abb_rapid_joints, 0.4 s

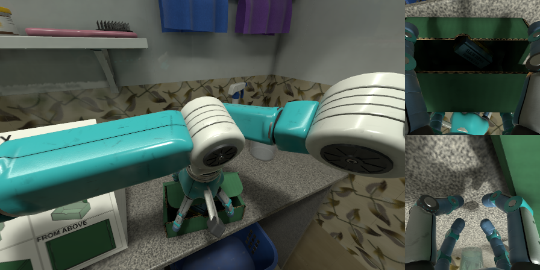R joints 51 2 -37 41 42 -69 -76, 549 -43 46, 11 23 -97, -33 93 18, 35, tips 0 -24 123, 25 0 124, 0 24 123, -24 0 124. L joints 51 1 -69 83 27 -92 39, 401 -60 108, 35 1 -94, -69 68 -25, 126, tips 0 82 118, 81 0 118, 0 -63 123, -63 0 124. Torso joints 642. Base. Head -12 30. Camera 165 -19 401, 85 -18 -50, -21 -98 0
T_ROB_R: MoveAbsJ [51.5,2.3,-36.7,41.5,41.6,-69.2,-76.1], vmax, fine, tool0;
T_ROB_R: g_MoveTo 34.6;
T_ROB_R: Set_thumb [0.0,-23.8,122.6];
T_ROB_R: Set_index [25.0,0.0,123.6];
T_ROB_R: Set_middle [0.0,24.2,122.6];
T_ROB_R: Set_ring [-23.6,0.0,123.5];
T_ROB_L: MoveAbsJ [51.0,0.6,-68.6,82.6,26.6,-92.3,39.0], vmax, fine, tool0;
T_ROB_L: g_MoveTo 126.1;
T_ROB_L: Set_thumb [0.0,82.3,118.3];
T_ROB_L: Set_index [80.7,0.0,118.3];
T_ROB_L: Set_middle [0.0,-62.7,123.1];
T_ROB_L: Set_ring [-63.0,0.0,123.6];
Set_torso [641.9];
Set_base [0.0,0.0,0.0];
Set_head [-12.0,30.0];

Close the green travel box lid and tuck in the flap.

T_ROB_R: MoveAbsJ [51.4,2.3,-36.7,41.6,41.5,-69.2,-76.1], vmax, fine, tool0;
T_ROB_R: g_MoveTo 34.4;
T_ROB_R: Set_thumb [0.0,-23.9,122.4];
T_ROB_R: Set_index [24.9,0.0,123.6];
T_ROB_R: Set_middle [0.0,24.7,122.7];
T_ROB_R: Set_ring [-23.5,0.0,123.6];
T_ROB_L: MoveAbsJ [53.9,-0.6,-59.7,77.6,39.9,-97.0,31.2], vmax, fine, tool0;
T_ROB_L: Set_thumb [0.0,82.1,118.5];
T_ROB_L: Set_index [81.5,0.0,118.5];
T_ROB_L: Set_middle [0.0,-63.3,123.0];
